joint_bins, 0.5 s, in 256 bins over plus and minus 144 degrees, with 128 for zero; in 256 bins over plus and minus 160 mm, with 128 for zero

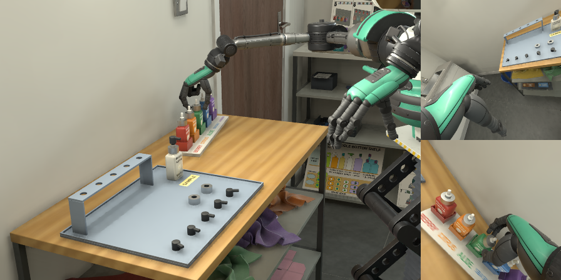R joints 78 77 -71 88 70 -56 26, 570 -480 104, -1 -1 -100, 98 -20 -1, 37, tips 15 20 124, 24 73 125, 6 73 125, -10 41 65, -22 40 58. L joints 1 69 47 133 80 -101 27, 370 363 274, 0 0 -100, -100 0 0, 96, tips 15 12 123, 21 -106 124, 4 -106 125, -13 -107 122, -28 -104 102. Torso joints 231. Base. Camera 797 1287 636, -14 -93 -34, -99 16 -3

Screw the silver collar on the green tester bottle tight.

130 119 130 105 161 116 62 100 128 128 128 128 128 128 128 128 128 128 128 128 129 128 129 128 128 128 128 128 128 128 255 128 128 128 128 128 128 128 128 128 128 128 128 128 128 128 127 128 128 128
